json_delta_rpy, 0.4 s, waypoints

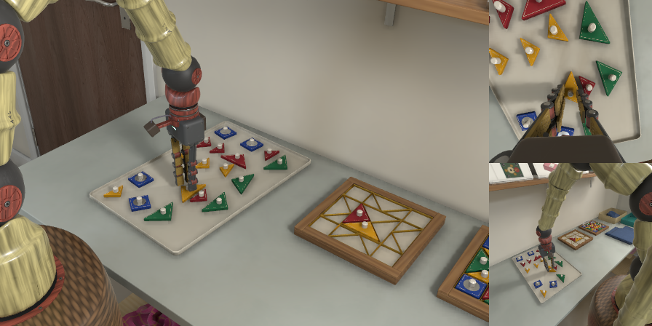R 504 201 41, 0 0 -100, -4 -100 0, 24. Base. Camera -62 -757 832, 51 66 -56, 80 -61 1

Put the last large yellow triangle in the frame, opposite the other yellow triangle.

{"arm": {"position": {"x": 0.0, "y": 0.0, "z": -6.0}, "rotation": {"roll": 0.1, "pitch": -0.1, "yaw": 0.0}}, "base": {"forward": 0.6, "left": -0.4, "turn_left": 0.0}}
